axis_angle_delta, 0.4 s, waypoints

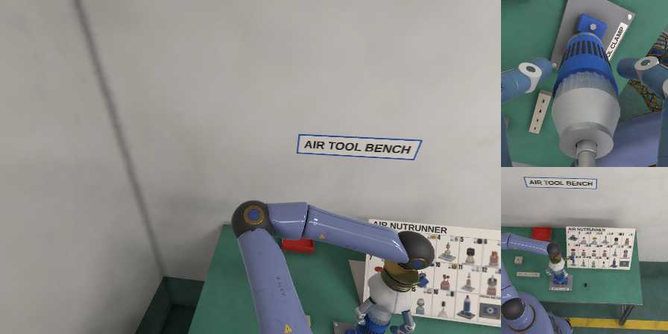R 229 -276 161, 0 0 -100, -85 53 0, 68, tips 0 -42 146, 36 21 146, -36 21 146. Base. Camera 27 125 788, 83 -25 -51, -28 -96 0

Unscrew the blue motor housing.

position: -0.1 0.0 0.0; rotation: 0.00 0.00 1.00 10.1; gripper: 3.9; thumb: 0.0 1.3 0.0; index: -1.3 -0.8 -0.1; middle: 1.2 -0.7 -0.1
base: 0.0 0.0 0.0
